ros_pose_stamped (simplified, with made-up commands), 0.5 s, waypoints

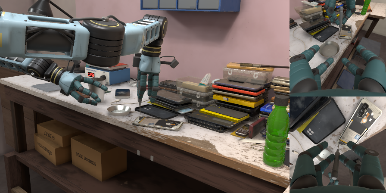R 603 -203 795, -3 12 -99, -60 -79 -7, 44, tips 19 -30 131, 19 30 131, -19 10 129, -19 -14 131. L 514 -62 778, 52 -74 -42, -82 -57 0, 87, tips 19 52 131, 19 -51 131, -19 -18 131, -19 18 131. Camera -100 -897 1070, 68 68 -27, 71 -71 1
right_pose: {position: {x: 0.6031, y: -0.2035, z: 0.7948}, orientation: {x: -0.947, y: 0.316, z: 0.034, w: 0.050}}
right_gripper: {position: 0.0437}
right_thumb: {thumb_x: 0.0187, thumb_y: -0.0300, thumb_z: 0.1313}
right_index: {index_x: 0.0186, index_y: 0.0299, index_z: 0.1313}
right_middle: {middle_x: -0.0186, middle_y: 0.0096, middle_z: 0.1287}
right_ring: {ring_x: -0.0186, ring_y: -0.0142, ring_z: 0.1311}
left_pose: {position: {x: 0.5138, y: -0.0620, z: 0.7777}, orientation: {x: 0.749, y: -0.390, z: 0.476, w: 0.248}}
left_gripper: {position: 0.0865}
left_thumb: {thumb_x: 0.0186, thumb_y: 0.0515, thumb_z: 0.1309}
left_index: {index_x: 0.0186, index_y: -0.0512, index_z: 0.1309}
left_middle: {middle_x: -0.0186, middle_y: -0.0184, middle_z: 0.1310}
left_ring: {ring_x: -0.0186, ring_y: 0.0180, ring_z: 0.1311}

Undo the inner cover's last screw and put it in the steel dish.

right_pose: {position: {x: 0.5812, y: -0.2071, z: 0.7938}, orientation: {x: -0.563, y: 0.824, z: 0.001, w: 0.063}}
right_gripper: {position: 0.0439}
right_index: {index_x: 0.0186, index_y: 0.0301, index_z: 0.1312}
right_middle: {middle_x: -0.0186, middle_y: -0.0051, middle_z: 0.1218}
right_ring: {ring_x: -0.0186, ring_y: 0.0039, ring_z: 0.1232}
left_pose: {position: {x: 0.5139, y: -0.0619, z: 0.7775}, orientation: {x: 0.749, y: -0.389, z: 0.476, w: 0.248}}
left_gripper: {position: 0.0864}
left_thumb: {thumb_x: 0.0186, thumb_y: 0.0512, thumb_z: 0.1311}
left_index: {index_x: 0.0186, index_y: -0.0511, index_z: 0.1309}
left_middle: {middle_x: -0.0186, middle_y: -0.0184, middle_z: 0.1304}
left_ring: {ring_x: -0.0186, ring_y: 0.0184, ring_z: 0.1304}
